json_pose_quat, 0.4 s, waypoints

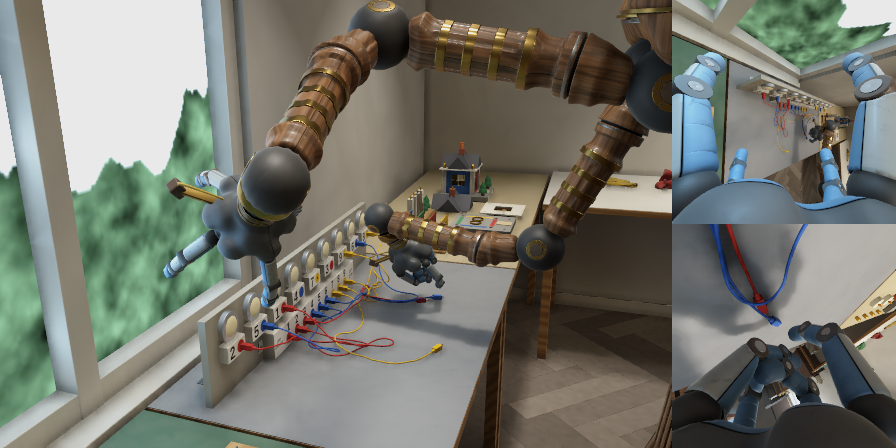R 582 -377 65, -39 -50 -77, -47 -61 64, 0, tips 0 19 151, 22 0 179, 0 -24 110, -23 0 179. L 704 455 439, 61 -61 -51, 56 -13 82, 195, tips 0 110 179, 110 0 179, 0 -110 179, -110 0 179. Base. Camera 186 1276 747, 37 -88 -29, -93 -38 -3
{"right": {"position": [0.582, -0.377, 0.065], "rotation": [0.321, 0.890, -0.303, -0.110], "gripper": 0.000, "thumb": [0.000, 0.019, 0.151], "index": [0.022, 0.000, 0.179], "middle": [0.000, -0.024, 0.110], "ring": [-0.023, 0.000, 0.179]}, "left": {"position": [0.704, 0.455, 0.439], "rotation": [0.481, 0.742, 0.452, 0.116], "gripper": 0.195, "thumb": [0.000, 0.110, 0.179], "index": [0.110, 0.000, 0.179], "middle": [0.000, -0.110, 0.179], "ring": [-0.110, 0.000, 0.179]}, "base": [0.000, 0.000, 0.000]}

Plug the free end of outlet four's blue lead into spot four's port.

{"right": {"position": [0.579, -0.380, 0.062], "rotation": [0.321, 0.886, -0.316, -0.114], "thumb": [0.000, 0.023, 0.147], "middle": [0.000, -0.026, 0.114]}}
